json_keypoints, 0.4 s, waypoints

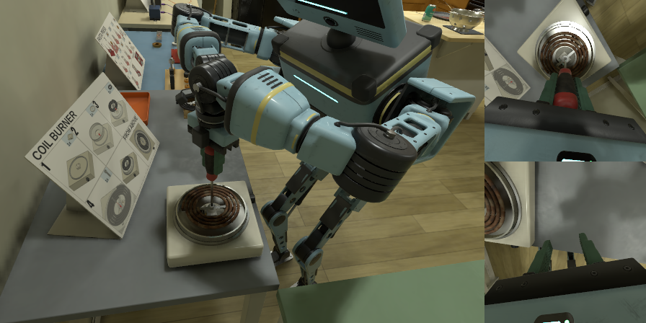R 402 -143 158, 0 1 -100, 2 -100 -1, 50. L 504 50 229, -1 0 -100, -25 97 0, 29. Base. Camera 762 506 681, -46 -61 -64, -84 54 8
{"right": {"points": [402.2, -143.7, 278.3, 401.6, -107.8, 158.5, 403.2, -178.0, 158.0]}, "left": {"points": [505.2, 50.3, 348.8, 498.3, 73.3, 228.8, 510.5, 26.2, 228.9]}, "base": [0.0, 0.0, 0.000]}

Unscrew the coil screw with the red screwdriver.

{"right": {"points": [402.3, -143.9, 278.8, 401.8, -107.9, 159.0, 403.4, -178.1, 158.5]}, "left": {"points": [503.5, 50.3, 346.9, 494.0, 53.7, 226.9, 513.2, 46.9, 226.9]}, "base": [-0.3, -0.4, 0.000]}
